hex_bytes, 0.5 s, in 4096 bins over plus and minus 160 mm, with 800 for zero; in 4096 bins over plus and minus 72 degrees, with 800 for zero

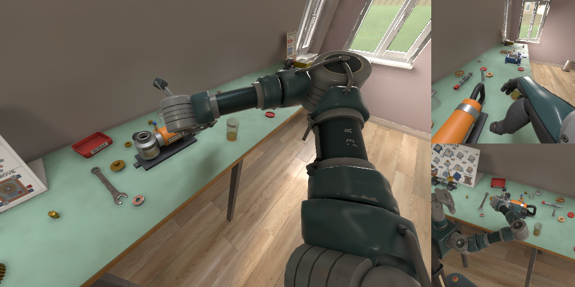R -68 323 473, -29 82 50, 74 -14 66, 74, tips 15 2 125, 24 91 126, 6 92 125, -10 40 66, -21 39 59. Base. Head -30 42. Camera 1336, 0 67 74, 100 0 0

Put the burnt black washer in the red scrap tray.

B513458B991C61D60C3A2800800800800800800800800800800800800800800800800800800800800
